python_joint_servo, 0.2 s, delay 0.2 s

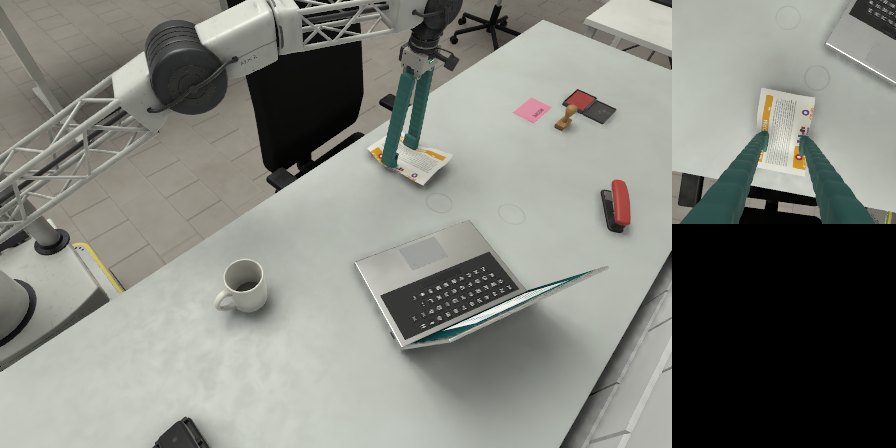R joints -68 58 31 0 90 65, 484 1061 778, 0 1 -100, 6 -100 -1, 80. Torso joints 185. Camera 943 306 1535, -41 45 -79, 70 71 4
arm.servo_j([-1.190, 1.019, 0.539, 0.002, 1.576, 1.131])
arm.gripper.move(0.080)
torso.move(0.185)

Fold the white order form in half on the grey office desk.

arm.servo_j([-1.190, 1.023, 0.534, 0.002, 1.581, 1.131])
